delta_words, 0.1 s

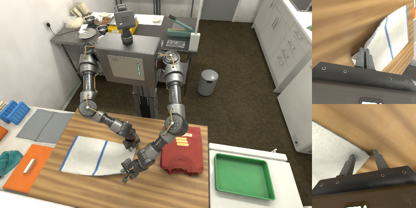R -198 1127 460, 3 100 -7, 84 1 54, 52. L -243 1064 279, -61 79 6, -54 -47 69, 3. Base. Camera 1143, -2 79 61, 100 3 0

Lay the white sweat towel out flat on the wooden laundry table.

R left 4 down 1 near 3 tipright 1 close 6 L right 0 tipaway 0 close 3 B500500500
